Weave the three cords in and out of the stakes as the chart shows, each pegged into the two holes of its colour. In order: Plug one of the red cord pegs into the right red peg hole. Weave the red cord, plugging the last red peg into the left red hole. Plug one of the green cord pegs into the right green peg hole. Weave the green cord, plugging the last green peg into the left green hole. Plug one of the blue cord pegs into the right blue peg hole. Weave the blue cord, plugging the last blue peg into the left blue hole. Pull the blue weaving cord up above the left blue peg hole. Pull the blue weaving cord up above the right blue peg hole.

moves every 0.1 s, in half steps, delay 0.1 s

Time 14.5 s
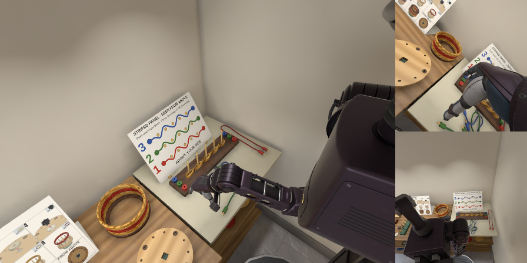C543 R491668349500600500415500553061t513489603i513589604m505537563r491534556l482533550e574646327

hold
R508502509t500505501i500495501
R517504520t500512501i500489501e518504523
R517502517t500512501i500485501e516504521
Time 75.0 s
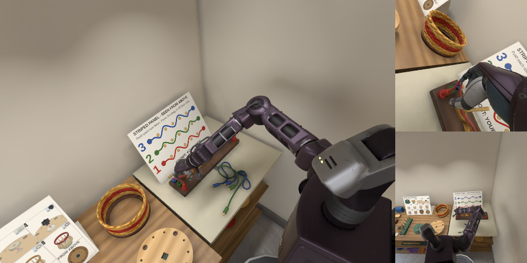C543 R470696391497600508401496515029t513511604i513568605m505536562r492534555l482533549e548623409

R576504519567444520500i500499500e579518527
R575516529576438522500
R565520541577438523500
R546518557577438523500
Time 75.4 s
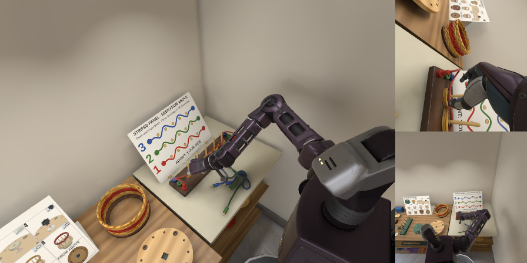C543 R483696397474585546405486473029t513511604i513568605m505536562r492534556l482533550e563626414

R532520571576438522500
R514518577567446520500
R502518575552458515500e541538495
R486520564530476507500
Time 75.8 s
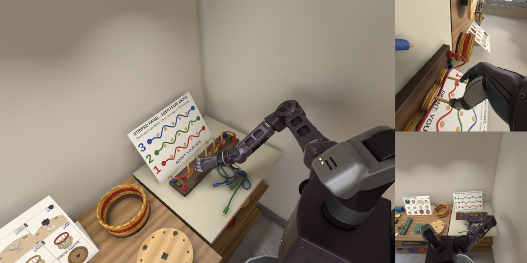C543 R487699412442552563425496434029t513511604i513568605m505536562r492534556l482533550e580634415

R476522550
R477534530
R487542513
R496542502
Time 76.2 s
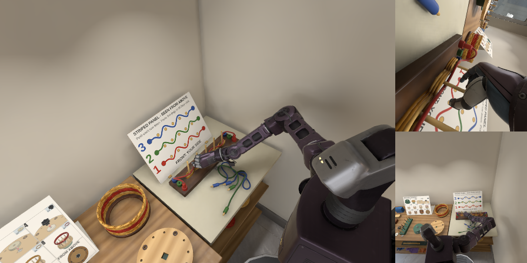C543 R483705421437545563430501429029t513511604i513568605m505536562r492534556l482533550e579640414

R501528496
R509502492
R519476487
R538464485
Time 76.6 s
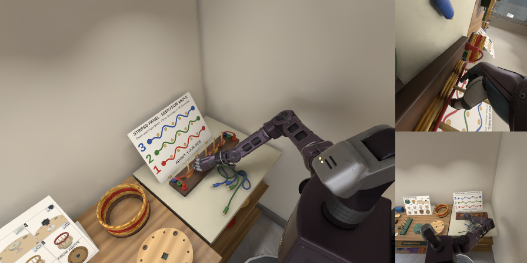C543 R484709421437545563430500429028t513511604i513567605m505536562r492534556l482533550e578645413

R559464489500502500500
R573472519500506500500
R579476553502510501500e575474495
R578480578502512501500
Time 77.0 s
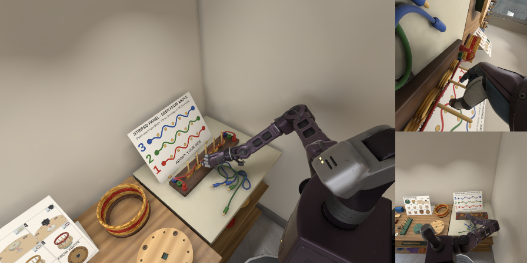C543 R496702423438545565428500431028t513511604i513567605m505536562r492534556l482533550e589639414

R572484586500512500500
R541492582500510500500
R509500570
R486514551
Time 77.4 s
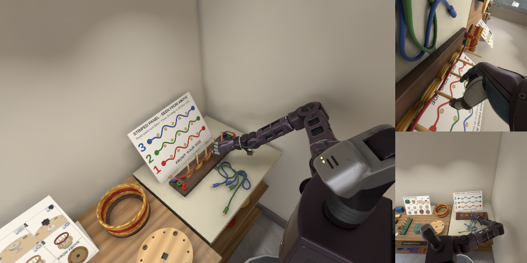C543 R508700439443545569423500436029t513511604i513567605m505536562r492534556l482533550e600636412

R480528533
R486540517
R495546506
R500532497
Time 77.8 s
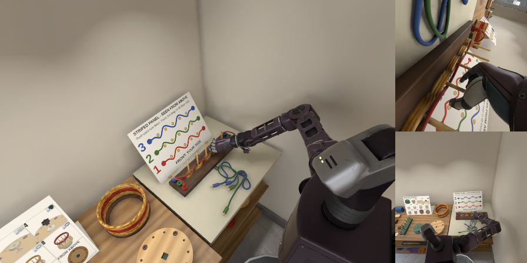C543 R505706446443545569423500436029t513511604i513567605m505536562r492534556l482533550e593639413

R505508494
R516482484
R531466476
R537466474
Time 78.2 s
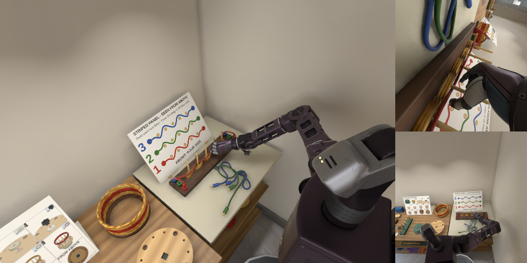C543 R507707444443545569423500436028t513511604i513567605m505536562r492534556l482533550e593640413

R536478475
R523490482
hold
R500498497
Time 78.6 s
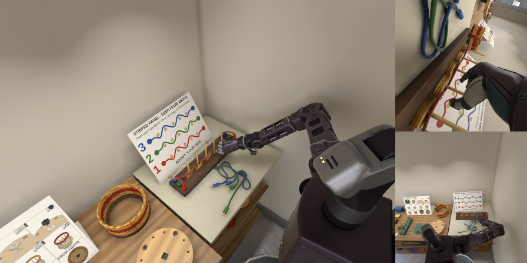C543 R513703441443545569423500436028t513511604i513567605m505536562r492534556l482533550e602637412

hold
hold
R500500484488506498500t500505500i500495500
R501500467476512498500
R505502444454522498500t500505500i500495500
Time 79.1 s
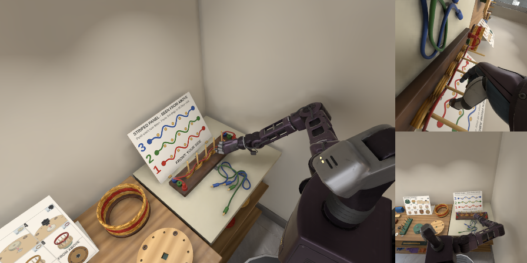C543 R513703440444546569422499437027t513512604i513567605m505536562r492534556l482533550e602636412

R506502424436530499500t500504500i500495500
R506504409422534497500t500504500
R506506403416536495500t500501500i500499500e500482503
R507506401411540494500t500507499i500493499r500500499l500500499
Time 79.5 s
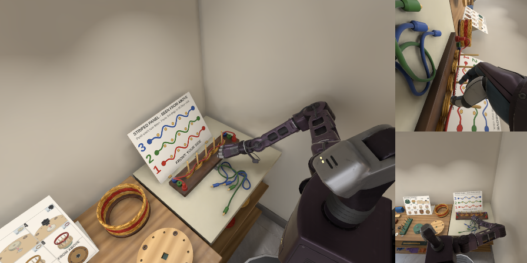C543 R515705426457572554412479457019t513517605i513561605m505536562r492534556l482533550e605635411

R508508403410542495500t500502500i500498500r499500500l501500500
R510510404410540495500t500509498i501490498m500500499r500500499l501500499
R511512405412540496500t500499500i500502500m501500500r500500501l501500500
R511512405412540496500
